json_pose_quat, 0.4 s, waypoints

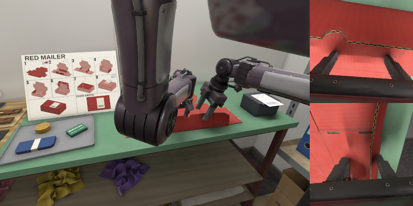R 392 -67 61, 18 26 -95, -98 4 -17, 62. L 450 33 17, 28 0 -96, 1 100 0, 100. Base. Camera -144 271 434, 85 -21 -48, -24 -97 0
{"right": {"position": [0.392, -0.067, 0.061], "rotation": [0.157, -0.691, 0.705, 0.030], "gripper": 0.062}, "left": {"position": [0.450, 0.033, 0.017], "rotation": [0.139, 0.003, 0.990, -0.001], "gripper": 0.100}, "base": [0.000, 0.000, 0.000]}

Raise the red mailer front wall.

{"right": {"position": [0.353, -0.061, 0.048], "rotation": [0.115, -0.690, 0.712, 0.058]}, "left": {"position": [0.447, 0.038, 0.003], "rotation": [0.132, 0.005, 0.991, 0.000]}}
